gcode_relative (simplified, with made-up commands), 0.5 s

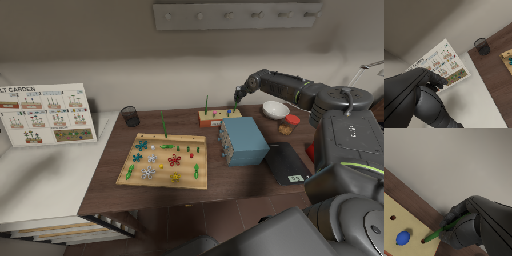R 641 -495 146, 2 2 -100, 96 -26 2, 0, tips 13 33 104, 20 49 105, 5 42 104, -8 34 50, -17 31 47. L 459 336 353, 0 0 -100, -100 0 0, 81, tips 13 10 103, 18 -89 104, 3 -90 105, -11 -90 102, -24 -88 86. Base. Head -21 46. Camera 129 -29 594, 65 -25 -72, -35 -93 0

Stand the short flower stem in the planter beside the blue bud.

T1 G91 G1 X-1.0 Y1.0 Z-8.6 A0.3 B-0.6 C0.0 S0.0
